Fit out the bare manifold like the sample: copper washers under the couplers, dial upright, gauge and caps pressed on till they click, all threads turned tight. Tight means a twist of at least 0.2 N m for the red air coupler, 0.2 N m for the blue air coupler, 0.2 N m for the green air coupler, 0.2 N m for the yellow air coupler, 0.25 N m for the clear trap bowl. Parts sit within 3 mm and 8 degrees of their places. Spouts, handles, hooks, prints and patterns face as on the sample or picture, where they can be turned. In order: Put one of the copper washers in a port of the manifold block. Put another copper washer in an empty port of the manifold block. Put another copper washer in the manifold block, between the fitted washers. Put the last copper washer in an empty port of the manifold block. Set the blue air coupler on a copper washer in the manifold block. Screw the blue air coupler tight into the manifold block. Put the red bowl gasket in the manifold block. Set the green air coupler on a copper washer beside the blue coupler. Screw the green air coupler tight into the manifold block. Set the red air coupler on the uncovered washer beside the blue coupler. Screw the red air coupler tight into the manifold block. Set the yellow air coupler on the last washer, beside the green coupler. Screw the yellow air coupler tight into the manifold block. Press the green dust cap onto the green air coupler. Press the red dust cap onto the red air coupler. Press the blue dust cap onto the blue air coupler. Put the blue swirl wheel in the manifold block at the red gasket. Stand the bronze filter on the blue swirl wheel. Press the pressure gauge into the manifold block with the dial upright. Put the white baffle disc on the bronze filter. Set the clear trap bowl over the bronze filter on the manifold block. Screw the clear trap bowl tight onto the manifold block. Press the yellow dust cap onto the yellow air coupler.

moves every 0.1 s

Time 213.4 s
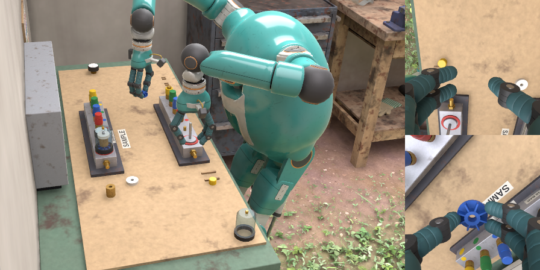C531 R465693642499600500454500411027t500478646i512522647m488521647e466613715 L504686564500600500404500471035t500527645i512475647m488474647e577634548

R552499471500533499500e524486465
R552497470499533499500e527487465
R551500470499533500500e531488464 Le500502500
R550502470499532500500e534490465
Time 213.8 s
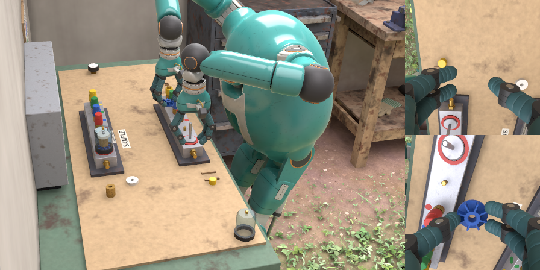C531 R487692628499600501418500443027t500478646i512522647m488521647e478607699 L504687564501600500404501471035t500527645i512475647m488474647e577634548

R546505473500529499500e532495468
R539505477499525500500 L500497500
R528513484499516500500
R517515490499507499500
